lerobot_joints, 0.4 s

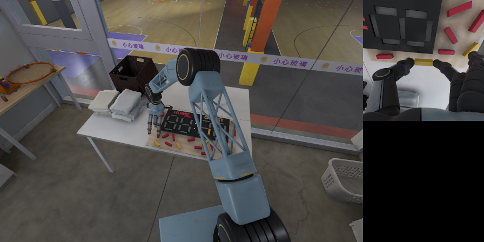R joints -3 58 17 79 -20 45 -130, 833 187 75, 1 0 -100, -92 38 -1, 46, tips 0 -35 176, 30 111 168, 0 34 178, -30 111 168. Torso joints 424. Camera 18 188 929, 67 -13 -73, -19 -98 0
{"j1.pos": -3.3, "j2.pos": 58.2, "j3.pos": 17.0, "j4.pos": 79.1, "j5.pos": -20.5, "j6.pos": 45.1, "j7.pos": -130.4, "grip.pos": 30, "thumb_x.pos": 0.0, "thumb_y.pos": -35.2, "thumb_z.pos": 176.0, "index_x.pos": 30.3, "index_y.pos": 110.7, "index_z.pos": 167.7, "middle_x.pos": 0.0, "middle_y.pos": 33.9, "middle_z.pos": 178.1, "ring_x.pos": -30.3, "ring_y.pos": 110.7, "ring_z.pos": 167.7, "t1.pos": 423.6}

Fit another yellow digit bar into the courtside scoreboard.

{"j1.pos": 4.1, "j2.pos": 55.3, "j3.pos": 16.8, "j4.pos": 84.3, "j5.pos": -20.2, "j6.pos": 43.2, "j7.pos": -136.0, "grip.pos": 21, "thumb_x.pos": 0.0, "thumb_y.pos": -31.5, "thumb_z.pos": 175.2, "index_x.pos": 30.3, "index_y.pos": 110.3, "index_z.pos": 168.0, "middle_x.pos": 0.0, "middle_y.pos": 28.3, "middle_z.pos": 177.1, "ring_x.pos": -30.3, "ring_y.pos": 110.3, "ring_z.pos": 168.0, "t1.pos": 423.2}
